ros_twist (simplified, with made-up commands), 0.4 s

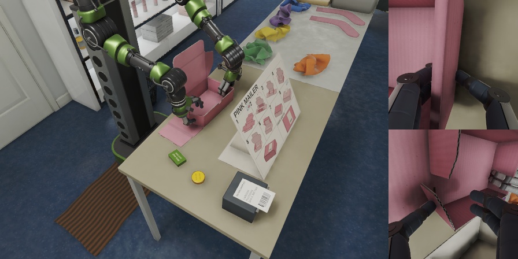R 469 -132 827, 11 64 -76, -4 77 64, 50, tips 0 -35 145, 12 33 147, -12 33 147. L 487 96 779, -23 -21 -95, 11 96 -24, 3, tips 0 9 144, 12 -11 146, -12 -10 145. Base. Camera 935 -807 1597, -40 56 -73, 84 54 -5

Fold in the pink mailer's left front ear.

right_twist: {linear: {x: 0.045, y: 0.112, z: -0.001}, angular: {x: 0.00, y: 0.00, z: 0.00}}
right_gripper: {position: 0.050}
right_thumb: {thumb_x: 0.000, thumb_y: 0.000, thumb_z: 0.000}
right_index: {index_x: 0.000, index_y: 0.000, index_z: 0.000}
right_middle: {middle_x: 0.000, middle_y: 0.000, middle_z: 0.000}
left_twist: {linear: {x: 0.000, y: 0.000, z: 0.000}, angular: {x: 0.00, y: 0.00, z: 0.00}}
left_gripper: {position: 0.000}
left_thumb: {thumb_x: 0.000, thumb_y: 0.000, thumb_z: 0.000}
left_index: {index_x: 0.000, index_y: 0.000, index_z: 0.000}
left_middle: {middle_x: 0.000, middle_y: 0.000, middle_z: 0.000}
cmd_vel: {linear: {x: 0.000, y: 0.000}, angular: {z: 0.000}}
